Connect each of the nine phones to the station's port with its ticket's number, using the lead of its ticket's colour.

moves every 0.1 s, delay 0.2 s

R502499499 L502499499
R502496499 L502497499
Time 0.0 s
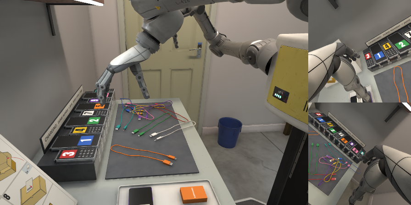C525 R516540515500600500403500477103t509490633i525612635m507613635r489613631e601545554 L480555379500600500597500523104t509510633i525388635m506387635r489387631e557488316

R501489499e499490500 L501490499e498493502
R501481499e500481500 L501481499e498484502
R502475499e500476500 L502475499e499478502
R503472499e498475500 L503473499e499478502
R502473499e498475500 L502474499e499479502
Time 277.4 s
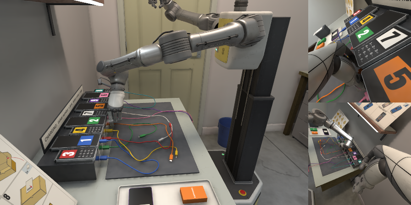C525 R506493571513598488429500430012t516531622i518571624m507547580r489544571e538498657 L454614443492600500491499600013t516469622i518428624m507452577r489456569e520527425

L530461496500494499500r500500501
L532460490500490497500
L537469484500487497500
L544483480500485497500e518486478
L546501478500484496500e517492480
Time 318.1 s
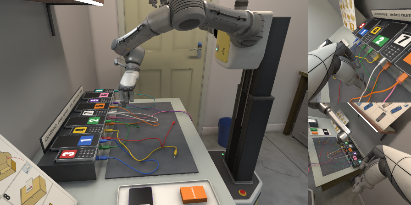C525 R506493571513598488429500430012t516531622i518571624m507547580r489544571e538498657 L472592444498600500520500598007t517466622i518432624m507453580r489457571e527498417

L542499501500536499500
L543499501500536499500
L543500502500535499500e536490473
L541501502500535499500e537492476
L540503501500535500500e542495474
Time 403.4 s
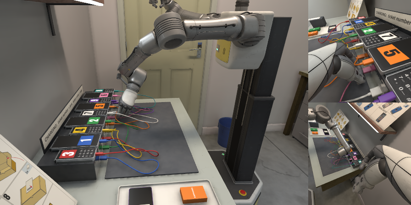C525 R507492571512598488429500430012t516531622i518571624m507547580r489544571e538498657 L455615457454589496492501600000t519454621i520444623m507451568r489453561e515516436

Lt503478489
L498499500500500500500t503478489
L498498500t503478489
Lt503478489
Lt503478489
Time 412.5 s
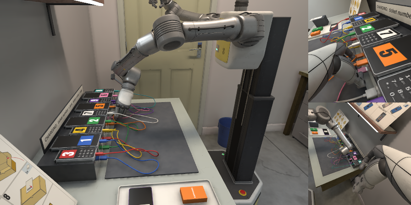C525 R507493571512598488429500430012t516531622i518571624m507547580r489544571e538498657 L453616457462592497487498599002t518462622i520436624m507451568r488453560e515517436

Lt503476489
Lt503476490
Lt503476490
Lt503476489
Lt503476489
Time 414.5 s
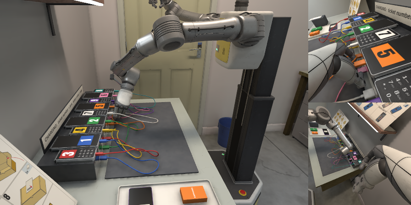C525 R506493571513598488429500430012t516531622i518571624m507547580r489544571e538498657 L452616457462592497487498599002t518463622i520436623m507452571r489455562e514518437

Lt499506501i498494501m500500508
Lt499502500i499498500
Li500501500m500500505r500500501
Lt500499500m500499504
L503499499
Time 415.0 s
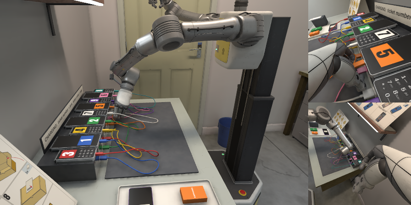C525 R506493571513598488429500430012t516531622i518571624m507547580r489544571e538498657 L452616457462592497487498599012t516469622i518429624m507453581r489456571e514517437

L512494501500501500500m500499502
L521487503499502500500
L525483508m500500499
L525480511499502499500m500500498
L522477511m500501498
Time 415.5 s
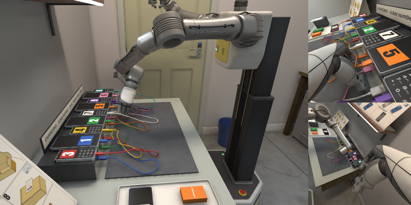C525 R506493571513598488429500430012t516531622i518571624m507547580r489544571e538498657 L457613458461592497489499599011t517468622i518430624m507453584r489457571e515514435

L520474509499501499500m500500498
L519472507500501499500
L518471505500501499500
L517471502500501497500
L517471501500500495500
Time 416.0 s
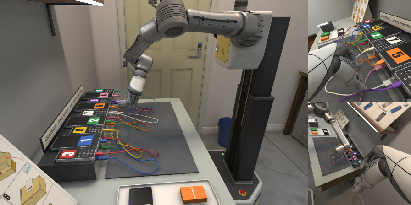C525 R506493571513598488429500430012t516531622i518571624m507547580r489544571e538498657 L468600464462592497492499600011t517468622i518430624m507453581r489457571e517505432

L515475500501500494500
L512480500501500494500
L507488500
hold
hold
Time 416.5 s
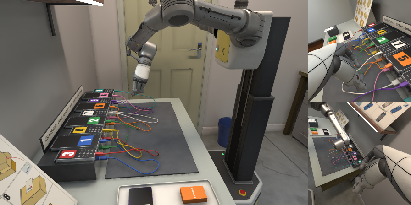C525 R506493571513598488429500430012t516531622i518571624m507547580r489544571e538498657 L476587465470595498493499600011t517468622i518430624m507453581r489457571e521495428

hold
hold
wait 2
L501500500
hold
hold
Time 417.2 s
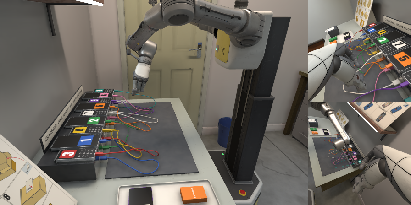C525 R506493571513598488429500430012t516531622i518571624m507547580r489544571e538498657 L476587465470595498492499600011t517468622i518430624m507453581r489457571e521495427

L502498500
L508492501500500498500
L516484502500500495500
L525476504500500493500
L531471506500500491500
L532470507500500490500
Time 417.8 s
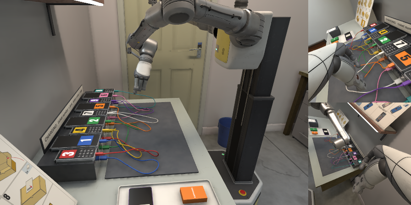C525 R506493571513598488429500430012t516531622i518571624m507547580r489544571e538498657 L479584465473596498492500600011t517468622i518430624m507453581r489457571e522493427

L530472506501500490500e507483498
L524478504501500492500
L518484503500500494500
L510491502
hold
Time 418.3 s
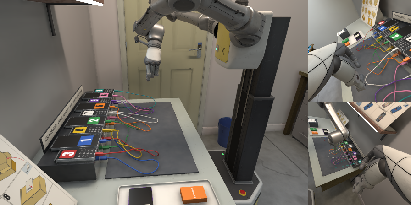C525 R506493571513598488429500430012t516531622i518571624m507547580r489544571e538498657 L494570468488599499492500600011t517468622i518430624m507453581r489457571e526484425

hold
L501500499
L499501499i500501500
L490506497
L478513494
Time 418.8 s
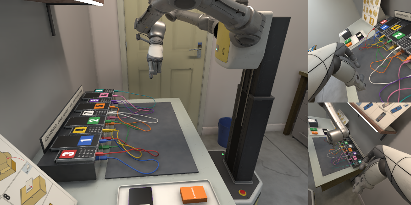C525 R506493571513598488429500430012t516531622i518571624m507547580r489544571e538498657 L497568469491600499492500600011t517468622i518430624m507453581r489457571e527483425

L465520491
L456525490
L451528489
L449529488500500502500
L449530488
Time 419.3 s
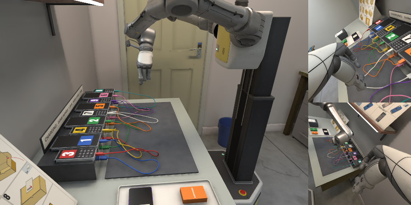C525 R506493571513598488429500430012t516531622i518571624m507547580r489544571e538498657 L482576466492600499492500600010t517468622i518431624m507453581r489457571e523489427

L451531489
L460534492501500502500
L472535495
L485530498
L494521499
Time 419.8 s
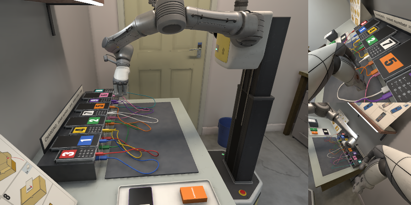C525 R506493571513598488429500430012t516531622i518571624m507547580r489544571e538498657 L457593460492600499492500600010t517468622i518431624m507453581r489457571e516504435

L499510499
hold
hold
L501499500500500501500
hold
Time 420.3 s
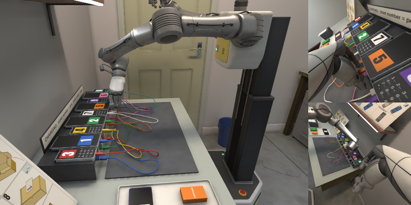C525 R506493571513598488429500430012t516531622i518571624m507547580r489544571e538498657 L452603460490600500492500600010t517468622i518431624m507453581r489457571e514511439

hold
Lt500498500i500502500
Lt501495500i501505500
hold
Lt501495500i501505500
Lt501495500i500505500
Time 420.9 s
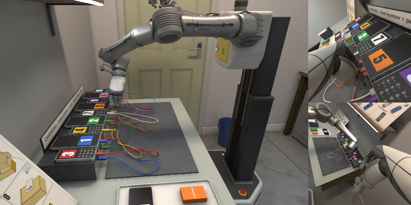C525 R506493571513598488429500430012t516531622i518571624m507547580r489544571e538498657 L452603460490599499492500600008t517467622i518433624m507453581r489457571e514511439

Lt501495500i500505500
Lt500496499i500504498m500500499
Lt501488495i502512493m500500497r500500497
Lt502479490i504520487m500500496
Lt503477489i505521486r500500497
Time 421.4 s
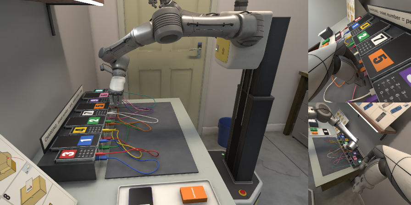C525 R506493571513598488429500430012t516531622i518571624m507547580r489544571e538498657 L452603460490599499492500600001t518462623i519438625m507453580r489457571e514511439

Lt502477490i504521487m500500497r500500497
Lt502477490m500500497r500500497
Lt502477490m500500497r500500497
Lt502477490i504522487m500500497r500499497
Lt502477490m500500497r500499497
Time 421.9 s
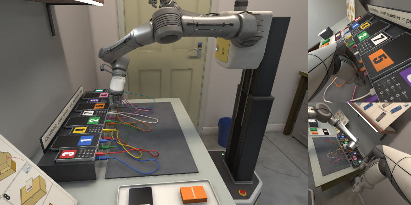C525 R506493571513598488429500430012t516531622i518571624m507547580r489544571e538498657 L452603460490599499492500600000t518461622i520439623m507453575r489457566e514511439

L499499499500500497500t502477489m500500497r500499497
L498498499500500495500t502477489m500500497
L496498499500500496500t503477489m500499497r500499498
L495499499t502477489
Lt502477489r500498499
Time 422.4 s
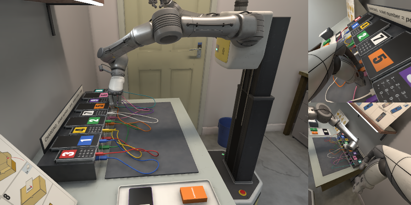C525 R506493571513598488429500430012t516531622i518571624m507547580r489544571e538498657 L452603460494600499492500600000t518461622i519439623m507453570r489455562e513512440

Lt502477489
Lt502477489
Lt502477489
Lt502479490i504520488
L499499498t501490496i502509495
L501499499t500501500i500501500
L501500499i500499500
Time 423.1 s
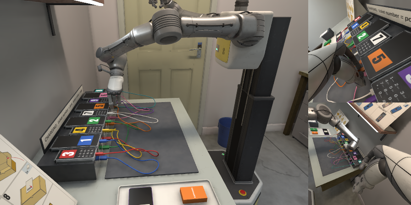C525 R507493571513598488429500430012t516531622i518571624m507547580r489544571e538498657 L451603460495600499492500600000t518461622i519439623m507452568r489453560e513512441

hold
Lt500500499i500499500
Lt500501500i500498500
Lt499505500i499494500m500501502r500501502
Lt499506500m500501506r500502505
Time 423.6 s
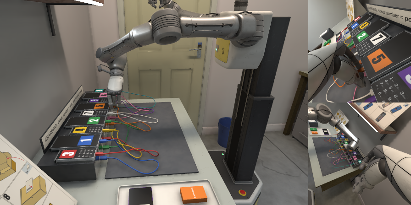C525 R506493571513598488429500430012t516531622i518571624m507547580r489544571e538498657 L451603460495600499492500600003t517463622i519437624m507452568r489453560e513512440

L502498499t499503500m500500506r500503507
L504490500m500500507r500502507
L506478500t500499500m500500506r500501505
L518470501r500500503
L533467501500500499500r500500502
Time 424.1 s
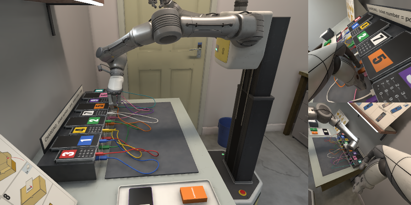C525 R506493571513598488429500430012t516531622i518571624m507547580r489544571e538498657 L452602460495600499492500600010t517468622i518431624m507452575r489456567e513511440

L544467502500500498500m499500502e513470480
L549468503
L552468503500500497500
L552468503
L549470502500500497500
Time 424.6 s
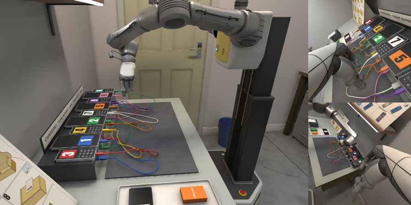C525 R506493571513598488429500430012t516531622i518571624m507547580r489544571e538498657 L469585461495600500492500600010t517468622i518431624m507453580r489457571e519496430

L546472502
L538477502500500497500
L529483502
L517490501
hold
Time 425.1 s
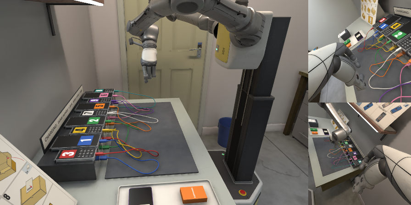C525 R506493571513598488429500430012t516531622i518571624m507547580r489544571e538498657 L493570463498600500493500600010t517468622i518431624m506453580r489457571e528485421

hold
hold
L502499500
hold
hold
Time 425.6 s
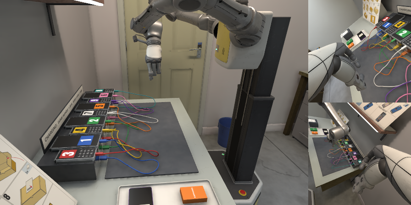C525 R506493571513598488429500430012t516531622i518571624m507547580r489544571e538498657 L497568463499600500493500600010t517468622i518431624m506453580r489457571e529484420

hold
hold
hold
hold
hold
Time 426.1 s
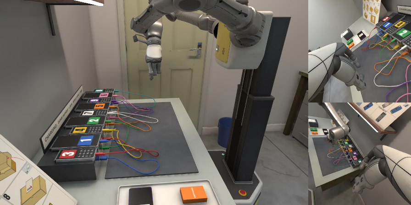C525 R506493571513598488429500430012t516531622i518571624m507547580r489544571e538498657 L497568463500600500493500600010t517468622i518431624m506453580r489457571e529484420

hold
hold
hold
hold
hold
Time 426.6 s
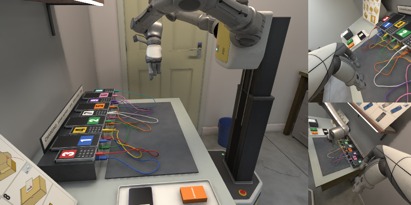C525 R506493571513598488429500430012t516531622i518571624m507547580r489544571e538498657 L497568463500600500493500600010t517468622i518431624m506453580r489457571e529484420

done
